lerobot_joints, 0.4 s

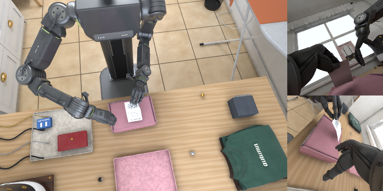R joints 56 43 -61 104 78 -70 -25, 489 -105 133, 1 -10 -99, 24 97 -10, 81, tips 13 -11 103, 18 89 104, 3 90 105, -11 90 102, -23 87 86. L joints -24 -3 -14 121 121 -15 -118, 435 43 163, 84 -44 -34, -36 2 -93, 0, tips 12 -33 104, 17 -41 105, 4 -42 105, -10 -38 102, -23 -40 92. Torso joints 730. Base. Camera 744 31 1035, -36 8 -93, 16 99 2
{"right_j1.pos": 55.7, "right_j2.pos": 42.6, "right_j3.pos": -61.3, "right_j4.pos": 103.6, "right_j5.pos": 78.0, "right_j6.pos": -69.6, "right_j7.pos": -25.2, "right_grip.pos": 100, "right_thumb_x.pos": 12.6, "right_thumb_y.pos": -10.7, "right_thumb_z.pos": 103.0, "right_index_x.pos": 17.5, "right_index_y.pos": 88.9, "right_index_z.pos": 104.2, "right_middle_x.pos": 3.2, "right_middle_y.pos": 89.9, "right_middle_z.pos": 105.1, "right_ring_x.pos": -10.7, "right_ring_y.pos": 90.2, "right_ring_z.pos": 102.1, "right_little_x.pos": -23.5, "right_little_y.pos": 87.0, "right_little_z.pos": 86.3, "left_j1.pos": -24.4, "left_j2.pos": -3.1, "left_j3.pos": -13.7, "left_j4.pos": 121.2, "left_j5.pos": 120.9, "left_j6.pos": -14.8, "left_j7.pos": -118.2, "left_grip.pos": 0, "left_thumb_x.pos": 12.4, "left_thumb_y.pos": -33.1, "left_thumb_z.pos": 103.8, "left_index_x.pos": 17.0, "left_index_y.pos": -41.3, "left_index_z.pos": 105.2, "left_middle_x.pos": 4.3, "left_middle_y.pos": -41.9, "left_middle_z.pos": 104.6, "left_ring_x.pos": -10.3, "left_ring_y.pos": -38.5, "left_ring_z.pos": 102.4, "left_little_x.pos": -23.2, "left_little_y.pos": -40.1, "left_little_z.pos": 91.8, "t1.pos": 730.2, "forward.pos": 0.0, "left.pos": 0.0, "turn_left.pos": 0.0}

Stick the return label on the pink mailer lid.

{"right_j1.pos": 55.6, "right_j2.pos": 42.7, "right_j3.pos": -61.3, "right_j4.pos": 103.6, "right_j5.pos": 78.0, "right_j6.pos": -69.6, "right_j7.pos": -25.3, "right_grip.pos": 100, "right_thumb_x.pos": 12.7, "right_thumb_y.pos": -10.9, "right_thumb_z.pos": 103.0, "right_index_x.pos": 17.6, "right_index_y.pos": 89.0, "right_index_z.pos": 104.2, "right_middle_x.pos": 3.2, "right_middle_y.pos": 89.7, "right_middle_z.pos": 105.1, "right_ring_x.pos": -10.7, "right_ring_y.pos": 90.2, "right_ring_z.pos": 102.1, "right_little_x.pos": -23.8, "right_little_y.pos": 88.0, "right_little_z.pos": 85.6, "left_j1.pos": -24.4, "left_j2.pos": -3.2, "left_j3.pos": -13.8, "left_j4.pos": 121.2, "left_j5.pos": 120.8, "left_j6.pos": -14.8, "left_j7.pos": -118.2, "left_grip.pos": 1, "left_thumb_x.pos": 12.6, "left_thumb_y.pos": -45.2, "left_thumb_z.pos": 99.7, "left_index_x.pos": 16.6, "left_index_y.pos": -33.4, "left_index_z.pos": 101.9, "left_middle_x.pos": 4.3, "left_middle_y.pos": -37.3, "left_middle_z.pos": 102.0, "left_ring_x.pos": -10.3, "left_ring_y.pos": -38.3, "left_ring_z.pos": 102.3, "left_little_x.pos": -23.2, "left_little_y.pos": -40.0, "left_little_z.pos": 91.8, "t1.pos": 730.2, "forward.pos": 0.0, "left.pos": 0.0, "turn_left.pos": 0.0}
